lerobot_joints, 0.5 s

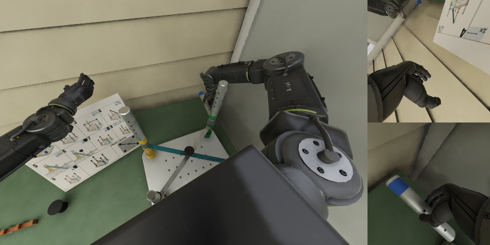R joints 89 57 -120 76 86 -65 124, 520 -428 87, 9 41 -91, -18 -89 -42, 24, tips 14 20 104, 18 56 105, 3 56 106, -11 55 102, -23 52 92. L joints 72 51 -84 108 -21 -27 6, 646 127 351, 99 11 3, -11 99 5, 51, tips 12 -7 104, 17 -71 106, 4 -71 106, -10 -71 102, -23 -73 92. Torso joints 654. Base. Camera 117 -36 653, 49 -28 -82, -49 -87 0
{"right_j1.pos": 88.5, "right_j2.pos": 57.3, "right_j3.pos": -120.2, "right_j4.pos": 75.6, "right_j5.pos": 85.8, "right_j6.pos": -65.2, "right_j7.pos": 123.6, "right_grip.pos": 30, "right_thumb_x.pos": 13.5, "right_thumb_y.pos": 19.8, "right_thumb_z.pos": 104.3, "right_index_x.pos": 18.3, "right_index_y.pos": 56.5, "right_index_z.pos": 105.4, "right_middle_x.pos": 3.0, "right_middle_y.pos": 56.3, "right_middle_z.pos": 105.6, "right_ring_x.pos": -10.7, "right_ring_y.pos": 54.5, "right_ring_z.pos": 101.8, "right_little_x.pos": -23.0, "right_little_y.pos": 52.0, "right_little_z.pos": 91.5, "left_j1.pos": 72.4, "left_j2.pos": 51.3, "left_j3.pos": -84.1, "left_j4.pos": 108.4, "left_j5.pos": -20.6, "left_j6.pos": -26.7, "left_j7.pos": 5.5, "left_grip.pos": 64, "left_thumb_x.pos": 12.5, "left_thumb_y.pos": -7.5, "left_thumb_z.pos": 104.4, "left_index_x.pos": 17.5, "left_index_y.pos": -71.4, "left_index_z.pos": 105.6, "left_middle_x.pos": 3.6, "left_middle_y.pos": -71.4, "left_middle_z.pos": 105.7, "left_ring_x.pos": -10.0, "left_ring_y.pos": -71.1, "left_ring_z.pos": 102.5, "left_little_x.pos": -23.1, "left_little_y.pos": -73.3, "left_little_z.pos": 91.6, "t1.pos": 654.3, "forward.pos": 0.0, "left.pos": 0.0, "turn_left.pos": 0.0}

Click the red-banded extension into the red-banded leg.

{"right_j1.pos": 94.0, "right_j2.pos": 61.4, "right_j3.pos": -115.7, "right_j4.pos": 85.0, "right_j5.pos": 85.4, "right_j6.pos": -63.9, "right_j7.pos": 113.7, "right_grip.pos": 12, "right_thumb_x.pos": 14.3, "right_thumb_y.pos": 48.8, "right_thumb_z.pos": 93.3, "right_index_x.pos": 17.4, "right_index_y.pos": 39.7, "right_index_z.pos": 99.5, "right_middle_x.pos": 3.4, "right_middle_y.pos": 47.1, "right_middle_z.pos": 102.3, "right_ring_x.pos": -10.4, "right_ring_y.pos": 51.0, "right_ring_z.pos": 100.8, "right_little_x.pos": -23.1, "right_little_y.pos": 51.9, "right_little_z.pos": 91.5, "left_j1.pos": 74.4, "left_j2.pos": 52.8, "left_j3.pos": -79.6, "left_j4.pos": 113.4, "left_j5.pos": -9.8, "left_j6.pos": -34.3, "left_j7.pos": 11.4, "left_grip.pos": 64, "left_thumb_x.pos": 12.6, "left_thumb_y.pos": -7.5, "left_thumb_z.pos": 104.4, "left_index_x.pos": 17.4, "left_index_y.pos": -71.5, "left_index_z.pos": 105.6, "left_middle_x.pos": 3.7, "left_middle_y.pos": -71.6, "left_middle_z.pos": 105.7, "left_ring_x.pos": -9.9, "left_ring_y.pos": -71.2, "left_ring_z.pos": 102.5, "left_little_x.pos": -23.4, "left_little_y.pos": -73.3, "left_little_z.pos": 91.3, "t1.pos": 654.4, "forward.pos": 0.0, "left.pos": 0.0, "turn_left.pos": 0.0}
